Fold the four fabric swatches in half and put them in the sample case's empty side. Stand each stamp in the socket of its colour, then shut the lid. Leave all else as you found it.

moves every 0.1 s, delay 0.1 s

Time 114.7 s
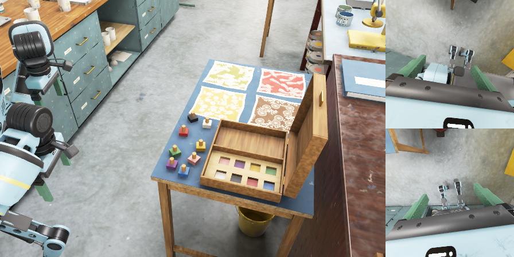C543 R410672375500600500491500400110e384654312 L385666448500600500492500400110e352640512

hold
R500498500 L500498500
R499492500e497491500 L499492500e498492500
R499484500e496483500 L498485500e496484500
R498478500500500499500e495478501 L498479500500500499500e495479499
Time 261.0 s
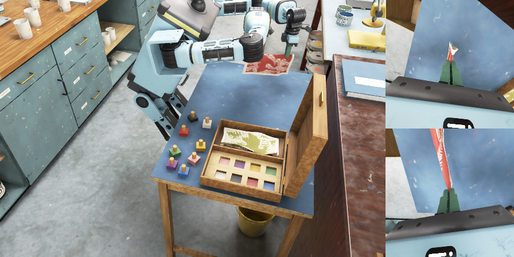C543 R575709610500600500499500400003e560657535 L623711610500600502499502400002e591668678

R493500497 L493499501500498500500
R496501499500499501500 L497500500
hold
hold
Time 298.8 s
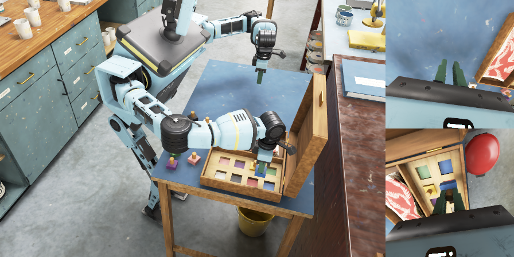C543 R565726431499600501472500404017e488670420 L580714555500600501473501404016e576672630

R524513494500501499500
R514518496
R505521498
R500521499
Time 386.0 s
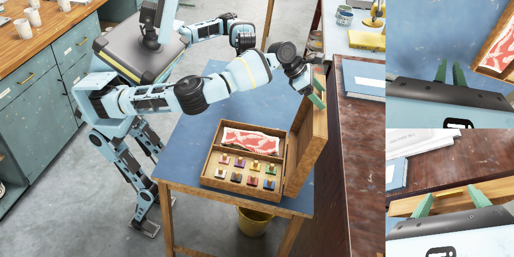C543 R609661451572567479472501404085e500648440 L557714550500600501485501401016e545672625

hold
R500500500500500500492
hold
R500500500500500500492
R500500500500500500492
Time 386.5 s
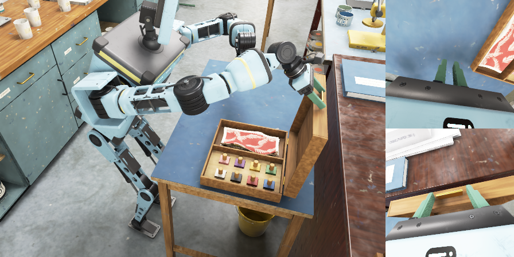C543 R609661451572567479472501404076e500648439 L557714550500600501485501401016e545672625

hold
R500500500500500500492
hold
R500500500500500500492
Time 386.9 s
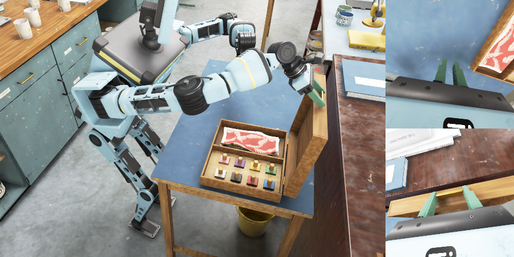C543 R609661451572567479472501404061e500648440 L557714550500600501485501401016e545672625

hold
R500500499
hold
R500500499500500500492
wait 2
R496499501500500501500
R490499502
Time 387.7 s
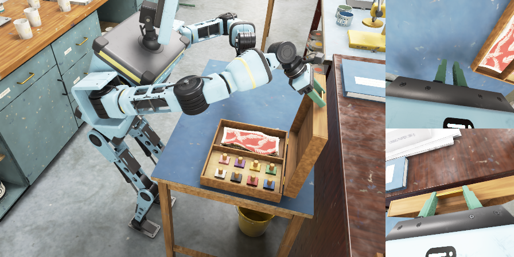C543 R609661451572567479472501404060e500648440 L557714550500600501485501401016e545672625

R484498504500500502500
R480498505501500502500
R478499506501500503500
R477500506501500503500
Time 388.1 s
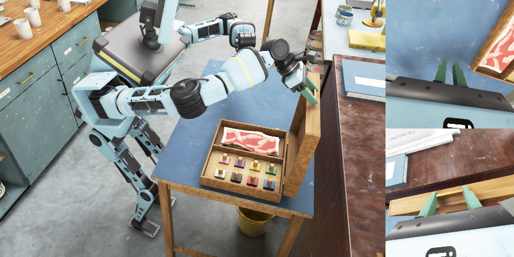C543 R601660454571568479471500404060e496647432 L557714550500600501485501401016e545672625

R477500506501500503500
R478501505501500503500
R479502505501500503500
R479502505501500503500
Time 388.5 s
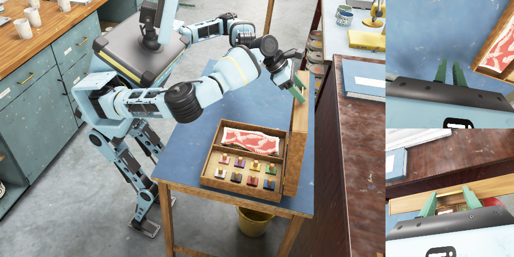C543 R592660456569569480472500404060e494646427 L557714550500600501485501401016e545672625

R478503506501500503500
R478504505501500503500
R478505505501500504500
R479505505501500504500
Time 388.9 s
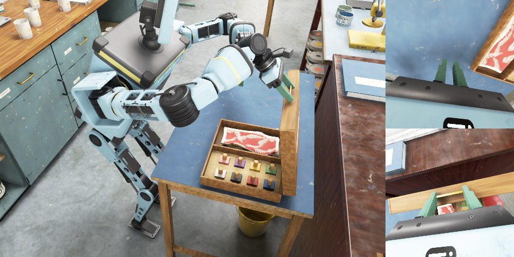C543 R583661459567571480472500404060e491645422 L557714550500600501485501401016e545672625

R479506505501500503500
R480506505501500503500
R483506504
R488505502501500502500
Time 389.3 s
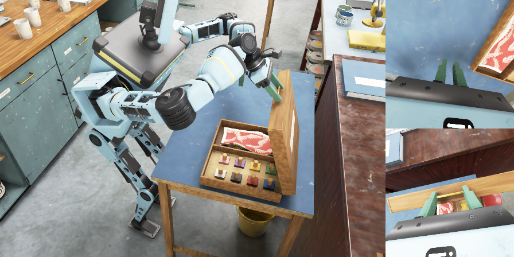C543 R575663461565573481471500404060e488645419 L557714550500600501485501401016e545672625

R494503500
hold
hold
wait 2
R495503500501500502500
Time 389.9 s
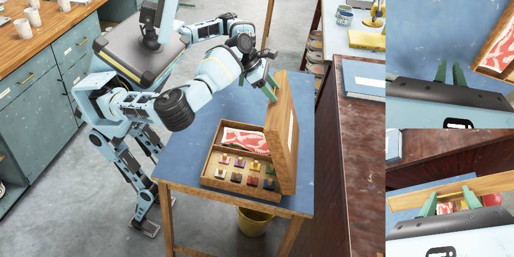C543 R572664462565574481472500404060e487645417 L557714550500600501485501401016e545672625

R489505502
R483508504501500502500
R479510505501500503500
R477512506502500504500
